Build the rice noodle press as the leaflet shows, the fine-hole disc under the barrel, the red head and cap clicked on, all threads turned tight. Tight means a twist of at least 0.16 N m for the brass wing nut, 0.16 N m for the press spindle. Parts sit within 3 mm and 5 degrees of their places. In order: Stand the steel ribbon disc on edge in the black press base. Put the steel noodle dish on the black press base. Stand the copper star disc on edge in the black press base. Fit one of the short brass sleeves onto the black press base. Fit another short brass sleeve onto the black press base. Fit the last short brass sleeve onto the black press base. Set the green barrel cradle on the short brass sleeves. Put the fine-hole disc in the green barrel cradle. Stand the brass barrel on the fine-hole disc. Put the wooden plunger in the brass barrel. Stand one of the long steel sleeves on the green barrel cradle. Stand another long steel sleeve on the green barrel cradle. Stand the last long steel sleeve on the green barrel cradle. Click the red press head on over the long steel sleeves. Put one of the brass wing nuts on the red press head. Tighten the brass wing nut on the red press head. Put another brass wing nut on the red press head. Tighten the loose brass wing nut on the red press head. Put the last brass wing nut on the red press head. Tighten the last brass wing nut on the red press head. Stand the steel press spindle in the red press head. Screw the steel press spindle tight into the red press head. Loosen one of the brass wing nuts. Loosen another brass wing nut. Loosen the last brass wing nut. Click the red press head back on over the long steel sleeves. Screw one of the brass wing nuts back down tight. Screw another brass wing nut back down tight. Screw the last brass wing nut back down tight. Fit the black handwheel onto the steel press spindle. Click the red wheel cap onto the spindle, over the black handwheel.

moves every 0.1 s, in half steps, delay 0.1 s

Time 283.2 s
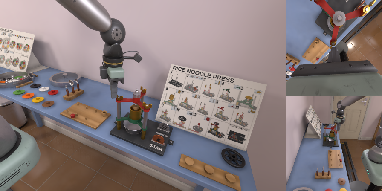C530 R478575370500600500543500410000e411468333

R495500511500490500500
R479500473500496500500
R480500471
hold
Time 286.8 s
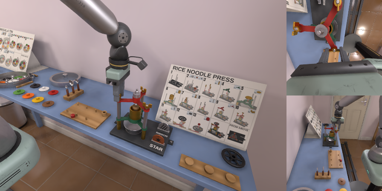C530 R483578371500600500470500405035e416470337

R501500498500534500500
R501500498500530500500
R501500498500528500500
R501500498500528500500
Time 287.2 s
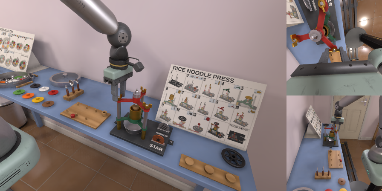C530 R483578372500600500446500416035e415470337

R501500498500522500500
R500500500500512500500
hold
hold
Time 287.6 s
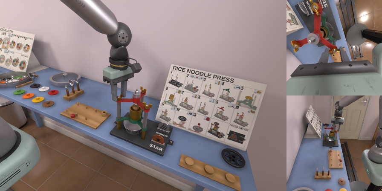C530 R483578371500600500437500422035e415470338

R500500500500502500515
hold
hold
hold
hold
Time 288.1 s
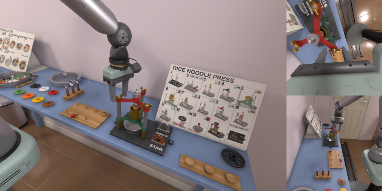C530 R483578371500600500436500423050e415470338

hold
R500480500
R502458501500498500500
R513450510500480500500
R528454524500458500460
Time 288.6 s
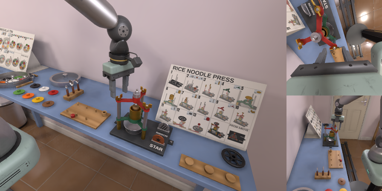C530 R484572372500600500438500421050e413469336

R547468538500432500460
R562484549500410500460
R567494555500402500500
R566496554500400500500e567532524
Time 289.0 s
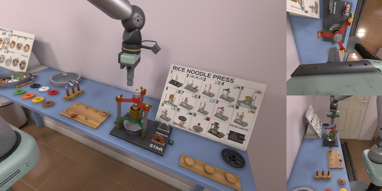C530 R495566381500600500490500400000e419471340

R564494553500400500500e567534520
R563498550500406500500
R549516539501428498500
R532534524501454498500
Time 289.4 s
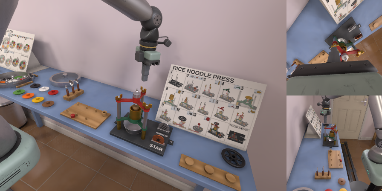C530 R509565392499600500558500419000e434479345

R516542512501476498500
R504542505
R498528499500500500500
R498510499
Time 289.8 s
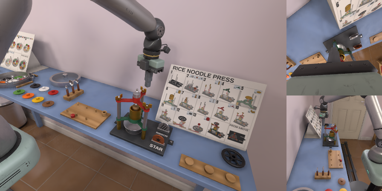C530 R512574394500600500570500429000e440483348

R500502500
hold
hold
R505500477500492500500
R508500456500484500500
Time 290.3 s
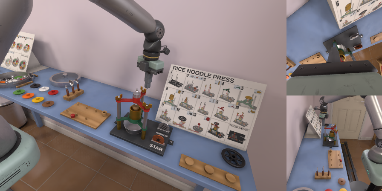C530 R512574394500600500570500429000e441484348

R492500451500480500500
R469502462500480500500
R454500479500480500500
R451500503500480500500
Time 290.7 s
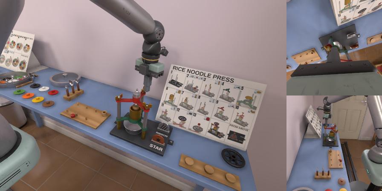C530 R510575385500600500579500439000e438480343

R461500533499480502500
R475500548499480502500
R506502548500480500500
R529502541500480500500
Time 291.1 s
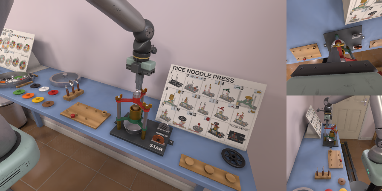C530 R502575390500600500587500451000e434478343

R545500523500480500500
R550500498500482500500
R541500471503482499500
R524502453500480500500
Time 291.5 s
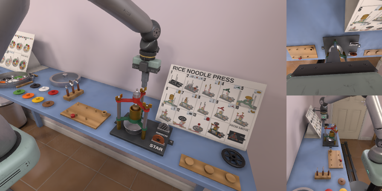C530 R510575395500600500594500465000e441483346

R496500449500480500500
R475500457500482500500
R458500477500482500500
R450500502500480500500
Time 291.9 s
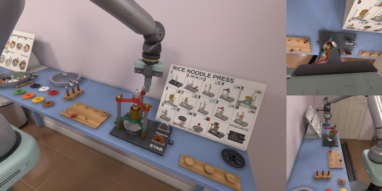C530 R510575385500600500598500479000e439481341

R456500527500480500500
R473500544500480500500
R502502550499480502500
R524502545499480502500
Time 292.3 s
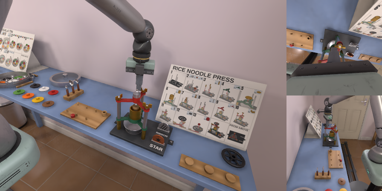C530 R502575389501600500600499494000e435478341

R543500526500480500500
R551500501501480498500
R543500475503480499500
R524502456502482501500
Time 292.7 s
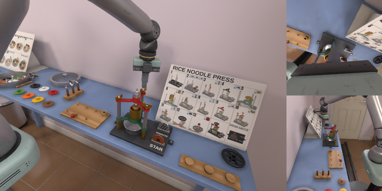C530 R510575395500600500600500510000e442483344

R501500449500482500500
R480500453498480499500
R458500477498480499500
R448500497500482500500
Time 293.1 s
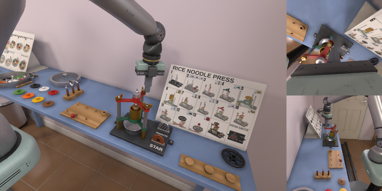C530 R510575385500600500597500524000e441481339

R456500522500480500500
R472500542500480500500e500502507
R497502552499480502500
R521500546499480502500
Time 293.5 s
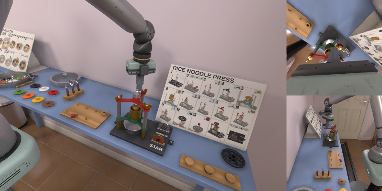C530 R502575389500600500592500538000e437479338

R542502528502480501500
R551502505503482499500
R544500478501482498500
R529500459500480500500
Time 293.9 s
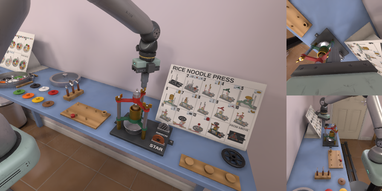C530 R509576395500600500586500552000e444484341

R505500449500480500500
R480500453500482500500
R458500472500482500500
R456500487500482500500
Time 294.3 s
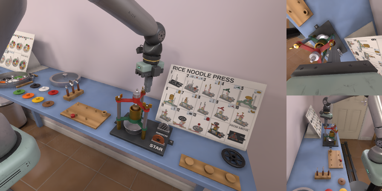C530 R511576386500600500577500564000e443482336

R491500492500488500500
R531500488
R533502487
R512500496
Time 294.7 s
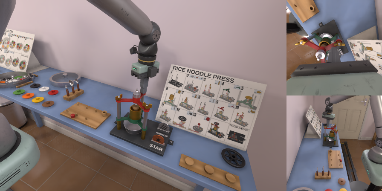C530 R509576383500600500571500570000e442481334

hold
hold
R500500500498500499540
R500500500498500499540
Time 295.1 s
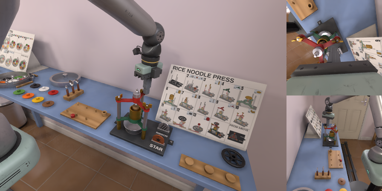C530 R510576382500600500571500570000e443481334

R500500500500500500532
hold
R499500502
R494504513
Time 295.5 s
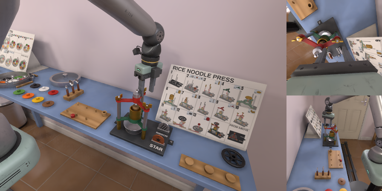C530 R510576382500600500571500570051e443481334

R489506526
R487508532
R486508531
R490506520
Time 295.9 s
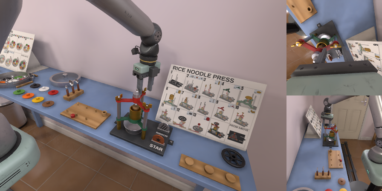C530 R508577387500600500571500570051e443482336

hold
R502502501
hold
R499500502
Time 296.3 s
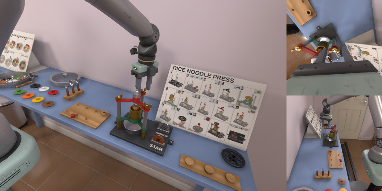C530 R507578390500600500571500570051e443482337

hold
R500500500
hold
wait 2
R500500500500500500460
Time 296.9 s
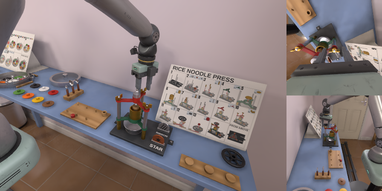C530 R507578390500600500571500570051e443482337

R500500500500500500460
R500500500500500500465
hold
R500500500500518500500
